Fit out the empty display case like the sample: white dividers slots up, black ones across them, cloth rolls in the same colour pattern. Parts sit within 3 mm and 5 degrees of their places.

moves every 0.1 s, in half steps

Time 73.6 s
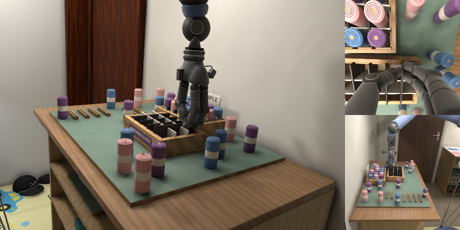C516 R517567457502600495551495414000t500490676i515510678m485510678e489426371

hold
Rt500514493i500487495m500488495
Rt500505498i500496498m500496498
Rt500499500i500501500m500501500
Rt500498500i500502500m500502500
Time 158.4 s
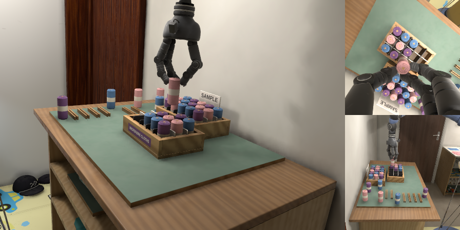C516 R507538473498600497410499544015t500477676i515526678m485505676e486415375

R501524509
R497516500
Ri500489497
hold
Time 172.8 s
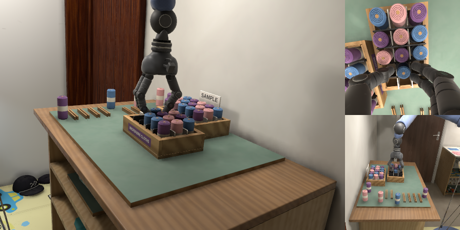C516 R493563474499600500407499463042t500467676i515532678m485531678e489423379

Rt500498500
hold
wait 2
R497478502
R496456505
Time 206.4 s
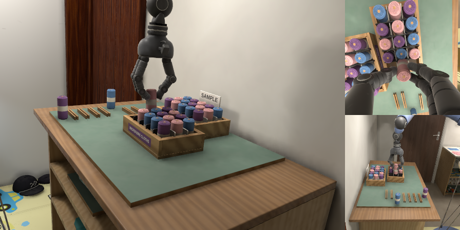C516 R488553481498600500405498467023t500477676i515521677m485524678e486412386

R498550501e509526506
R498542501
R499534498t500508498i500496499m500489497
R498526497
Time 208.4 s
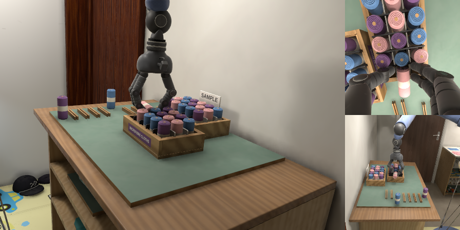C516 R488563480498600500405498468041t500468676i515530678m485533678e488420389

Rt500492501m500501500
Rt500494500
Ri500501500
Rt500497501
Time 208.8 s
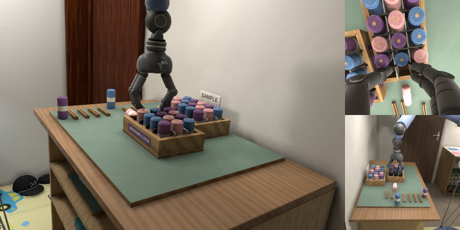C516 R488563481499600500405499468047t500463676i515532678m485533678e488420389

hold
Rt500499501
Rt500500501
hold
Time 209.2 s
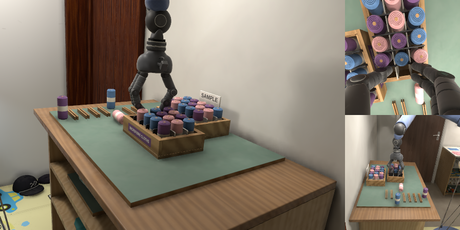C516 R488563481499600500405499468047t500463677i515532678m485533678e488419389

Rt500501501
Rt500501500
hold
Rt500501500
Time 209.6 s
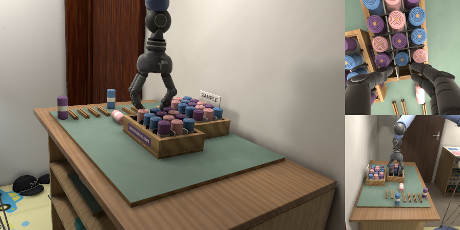C516 R488563481499600500405499468046t500464677i515532678m485533678e488419389

Rt500502500
hold
R497498502
R498482501
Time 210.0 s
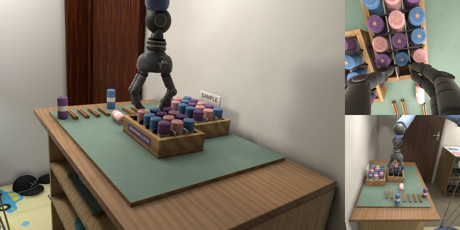C516 R488563481499600500405499468045t500466677i515532678m485533678e488419389

R494462502
R475446506e487458492
R453444514e486454500
R429464521500498500500e490472514
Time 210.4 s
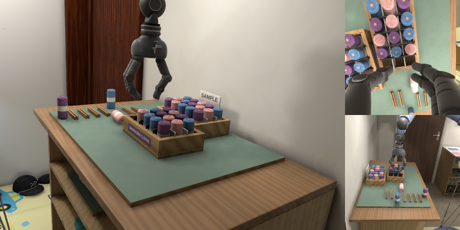C516 R481551483499600500405499467045t500466677i515532678m485533678e486412388

R409490528e496490530
R402504531500498500500m500499500e499498540
R399506530500498500500e499500547
R398504529500498500500e497500551
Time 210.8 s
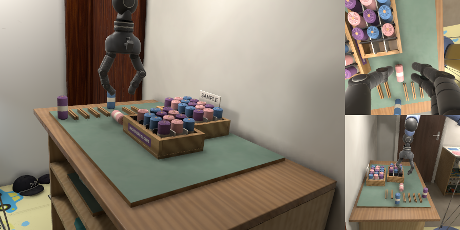C516 R460552489499600500406499466044t500466677i515532678m485533678e485410397

R399504527500498500500e495498552
R398506529
R400504529500498500500
R399504527498496501500
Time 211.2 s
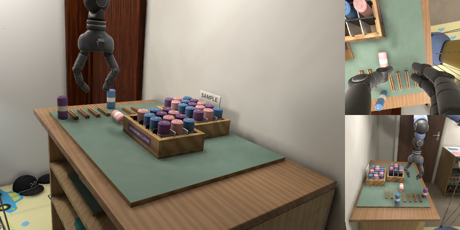C516 R437552495500600500406500465044t500466677i515532678m485533678e484411412

R400504529e485500572
R400506529500498500500e481498577
R402506528e480502576
R416510523e481510567
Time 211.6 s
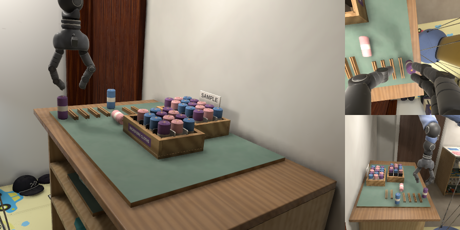C516 R416553501500600500407500463044t500466677i515532678m485533678e480412432

R432518519e487514554
R459524512
R483526504
R497518502
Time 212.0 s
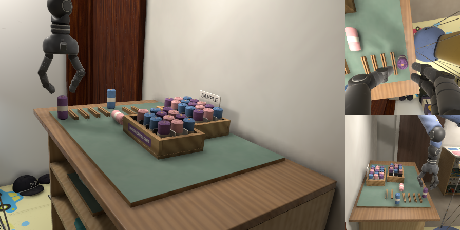C516 R408558503500600500407499463044t500466677i515532678m485533678e478416442

hold
hold
hold
hold
R497520502500498500500t500505500i500496500m500495500
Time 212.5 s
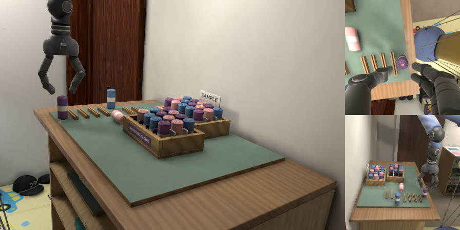C516 R408558503499600500407499463044t500466677i515532678m485533678e478417442

R497536502t500506500i500495500m500494500
R497536500t500506500i500495500m500494500
R497526500500500497500t500506500i500495500m500494500
R496516501t500506500i500495500m500494500
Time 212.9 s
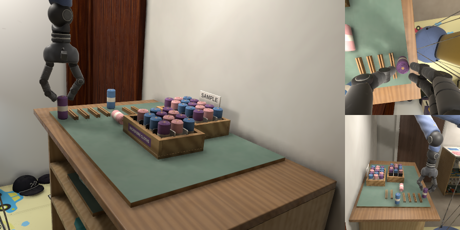C516 R408565503500600500407500463031t500473677i515527678m485526678e479423444

R497508502t500506500i500495500m500494500
Rt500501500i500501500m500494500
Rm500494500
Rm500494500
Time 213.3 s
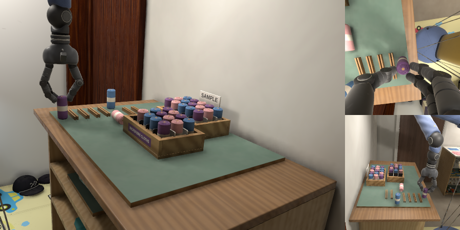C516 R408566503500600500407500462025t500475677i515527678m485519678e478424445

Ri500499500m500494500
Ri500499500m500494500
Rm500494500
Rm500494500
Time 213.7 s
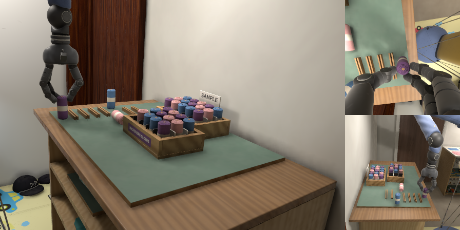C516 R408566503500600500407500462022t500475677i515527678m485512679e478424445

Rt500503499i500498500m500498499
Rt500507498i500496499m500497498
Rt500509497i500494498m500496497
hold
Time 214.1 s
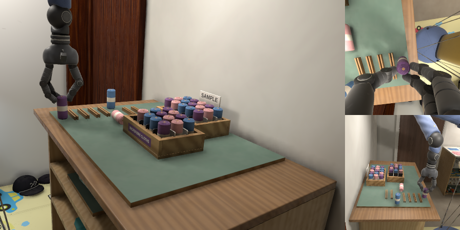C516 R408566503500600500407500462019t500477677i515526678m485510678e479424445

Ri500493498m500496498
Rm500497499
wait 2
R498498501
R500480500
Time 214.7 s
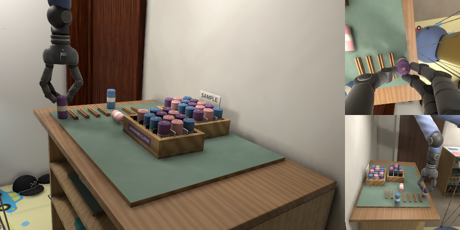C516 R408565503500600500407500463018t500477676i515526678m485509677e479423445

R508462497500496500500e498456472
R534456486498488501500e507446441
R565456474498482501500e513450415
R583462468498476501500t500508498i500491498e515456404
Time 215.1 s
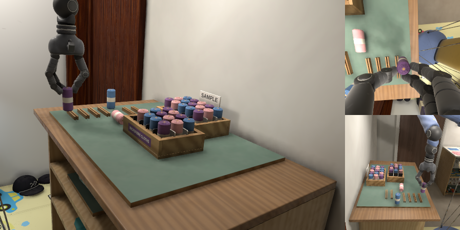C516 R416556500500600500411500455018t500477676i515526678m485509677e480414434

R591466465499472498500t500509497i500491497m500496499e513456400
R589470466499468498500t500510497i500490497e507460407
R587470467497466500500t500509497e504460409
R589470466497466500500e499462415
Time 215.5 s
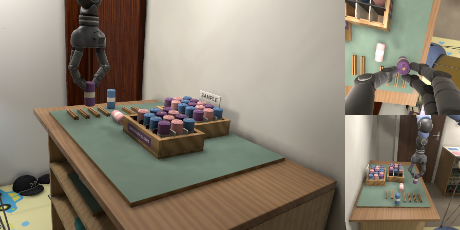C516 R437549492500600499424499435017t500478676i515526678m485508677e482406413

R589470466499466498500e495464417
R590470468499466498500e493466421
R589470466499468498500e491470428
R586472469499474498500e490474434
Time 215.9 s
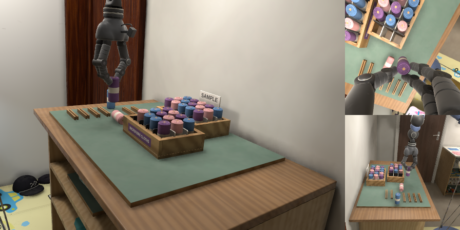C516 R458542484501600498443499418017t500478676i515526678m485508677e481399396

R582476471499478498500e491480443
R574486472499486498500e494488453
R563496475499494498500e496494463
R535514487t500508497m500499499
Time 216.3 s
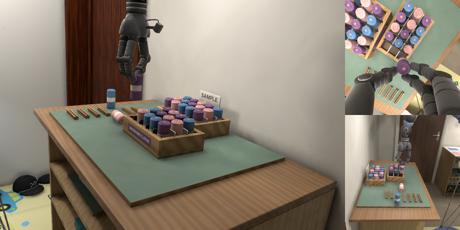C516 R475538477501600498453499412017t500478676i515526678m485508677e480397385

R510524497t500507498i500491498m500499500
R497518502t500506498
Rm500499500
Ri500491497
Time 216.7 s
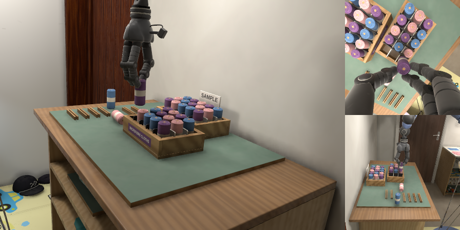C516 R477541477501600498453499412018t500478676i515527678m485509678e481399386

hold
hold
hold
hold
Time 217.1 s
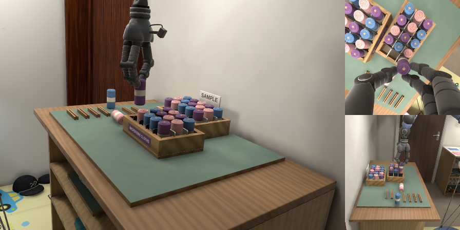C516 R477541477502600498453499412018t500477676i515527678m485509678e481399386

R498510501498500501500
R501520502496500505500
R501530502
R498536501
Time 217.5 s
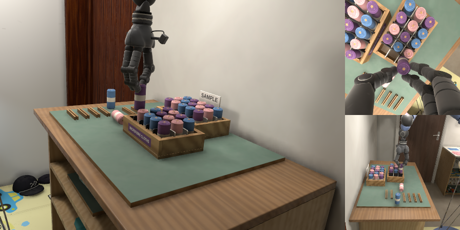C516 R477546477499600496453496412018t500477676i515526678m485509678e482402387

R497544500
R497550500
R497550500e510524510
R498548501t500506498m500497498e510526510
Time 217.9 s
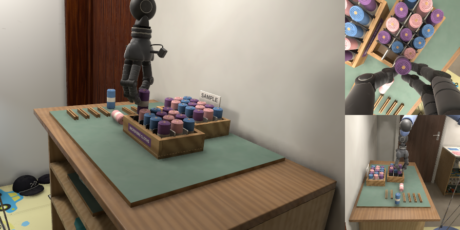C516 R477556477499600496453496412011t500481675i515522676m485508677e485408390

R498540501t500505499i500493499m500496498e509524506
R497532500t500502499i500496499m500498498
R499522498t500502499m500498499
R500520497t500503500i500496499
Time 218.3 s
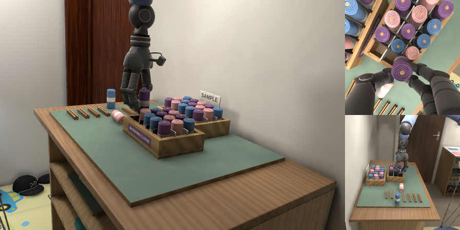C516 R477561477500600497453497412006t500483674i515520676m485504675e486412392

R502518496t500503500
R502516496
Rt500505499i500497500m500498500
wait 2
Rm500498500
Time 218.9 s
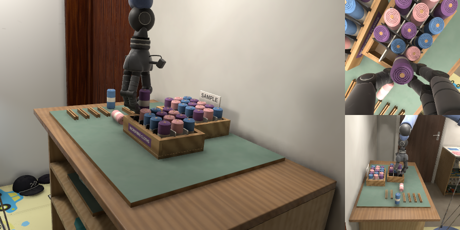C516 R477563477500600497453497412003t500485674i515520676m485502675e487414392

Rt500505499i500496500
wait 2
Rt500499500i500499500m500507502
Rt500489502i500507501m500521503
Rt500482502i500512501m500528502
Rt500483502i500512501m500524501
